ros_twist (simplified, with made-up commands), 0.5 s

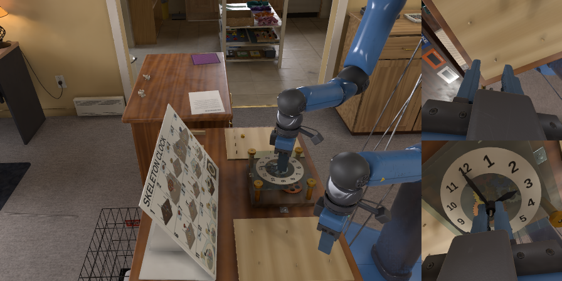R 419 53 92, 0 0 -100, -38 -92 0, 12. L 367 339 92, 0 0 -100, -60 -80 0, 35. Base. Camera 644 834 752, 0 -81 -58, -100 2 -2

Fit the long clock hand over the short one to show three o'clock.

right_twist: {linear: {x: 0.000, y: 0.000, z: 0.000}, angular: {x: 0.00, y: 0.00, z: 0.00}}
right_gripper: {position: 0.027}
left_twist: {linear: {x: 0.000, y: 0.000, z: 0.000}, angular: {x: 0.00, y: 0.00, z: 0.00}}
left_gripper: {position: 0.035}
cmd_vel: {linear: {x: 0.000, y: 0.000}, angular: {z: 0.000}}
